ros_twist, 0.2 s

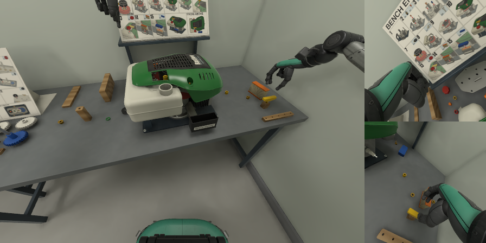R 687 -424 137, 0 0 -100, 96 27 0, 38, tips 15 20 124, 24 73 125, 6 74 125, -10 40 66, -22 39 60. L 779 250 342, 18 12 -98, -96 -22 -20, 0, tips 21 -44 80, 17 -48 125, 6 -43 74, -10 -40 66, -22 -39 60. Base. Head 0 35. Camera 184 0 445, 66 0 -75, 0 -100 0

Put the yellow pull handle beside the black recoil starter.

right_twist: {linear: {x: 0.001, y: -0.044, z: -0.034}, angular: {x: 0.01, y: 0.01, z: -0.08}}
right_gripper: {position: 0.038}
right_thumb: {thumb_x: 0.000, thumb_y: 0.000, thumb_z: 0.000}
right_index: {index_x: 0.000, index_y: 0.000, index_z: 0.000}
right_middle: {middle_x: 0.000, middle_y: 0.000, middle_z: 0.000}
right_ring: {ring_x: 0.000, ring_y: 0.000, ring_z: 0.000}
right_little: {little_x: 0.000, little_y: 0.000, little_z: 0.000}
left_twist: {linear: {x: 0.000, y: 0.000, z: 0.000}, angular: {x: 0.00, y: 0.00, z: 0.00}}
left_gripper: {position: 0.000}
left_thumb: {thumb_x: 0.000, thumb_y: 0.000, thumb_z: 0.000}
left_index: {index_x: 0.000, index_y: 0.000, index_z: 0.000}
left_middle: {middle_x: 0.000, middle_y: 0.000, middle_z: 0.000}
left_ring: {ring_x: 0.000, ring_y: 0.000, ring_z: 0.000}
left_little: {little_x: 0.000, little_y: 0.000, little_z: 0.000}
cmd_vel: {linear: {x: 0.000, y: 0.000}, angular: {z: 0.00}}
head: {pan: 0.00, tilt: 0.00}
